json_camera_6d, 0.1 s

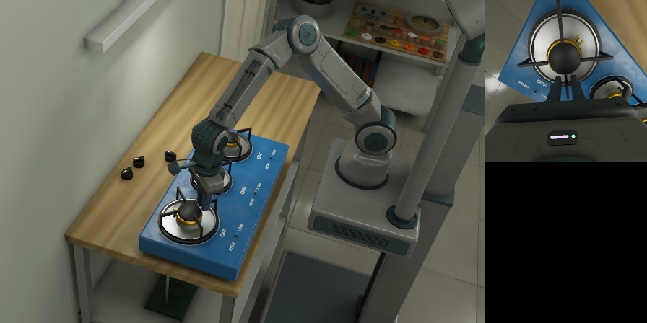R -102 108 1554, -11 74 66, -46 -63 63, 18. Base. Camera 1246, 11 -74 -66
{"arm": {"position": [-0.102, 0.108, 1.554], "rotation": [-0.883, 0.230, -0.408, -0.455, -0.629, 0.630], "gripper": 0.018}, "base": [0.000, 0.000, 0.000]}

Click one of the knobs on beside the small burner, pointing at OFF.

{"arm": {"position": [-0.102, 0.102, 1.550], "rotation": [-0.883, 0.228, -0.410, -0.455, -0.629, 0.630], "gripper": 0.018}, "base": [0.000, 0.000, 0.000]}
